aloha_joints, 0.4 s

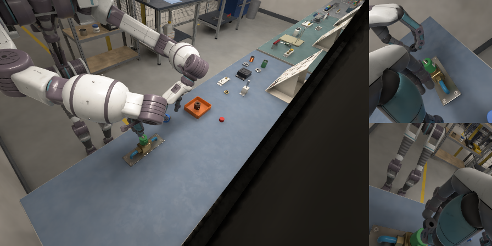R joints 104 5 -93 47 120 -108 -125, 753 46 173, -1 0 -100, -98 18 1, 18, tips 22 39 154, 33 77 155, 9 79 155. L joints 72 40 -41 82 92 -89 -60, 748 235 166, 1 -1 -100, 0 100 -1, 52, tips 21 -22 153, 30 -94 155, 6 -94 155. Torso joints 519. Camera 1213 -183 804, -43 50 -75, 68 73 9
[1.254, 0.705, -0.714, 1.430, 1.607, -1.559, -1.048, 0.44, 0.021, -0.022, 0.153, 0.030, -0.094, 0.155, 0.006, -0.094, 0.155, 1.807, 0.091, -1.630, 0.815, 2.094, -1.879, -2.180, 0.15, 0.022, 0.039, 0.154, 0.033, 0.077, 0.155, 0.009, 0.079, 0.155, 0.519]

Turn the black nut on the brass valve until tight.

[1.254, 0.713, -0.712, 1.423, 1.611, -1.566, -1.058, 0.44, 0.021, -0.022, 0.153, 0.030, -0.094, 0.155, 0.006, -0.095, 0.155, 1.780, 0.050, -1.637, 0.769, 2.077, -1.857, -2.198, 0.02, 0.022, 0.048, 0.152, 0.033, 0.073, 0.154, 0.009, 0.074, 0.153, 0.519]
